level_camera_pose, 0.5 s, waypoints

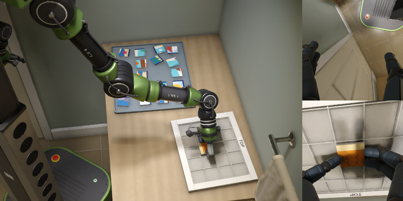R 211 1421 861, 0 100 0, -19 0 98, 38, tips 0 -28 129, 12 27 131, -12 27 131. L -615 1338 1190, 9 98 19, -45 21 -87, 126, tips 0 75 145, 12 -74 147, -12 -74 147. Base. Camera 2253, 0 79 61, 100 0 0
R553855465500600500481500598038t500500500i500500500m500500500 L346835548509598519455521413126t500500500i500500500m500500500 B500500500

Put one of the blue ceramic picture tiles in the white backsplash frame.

R553857465501600500481500598041t500497500i500502500m500502500 L346835547509598519455521413126
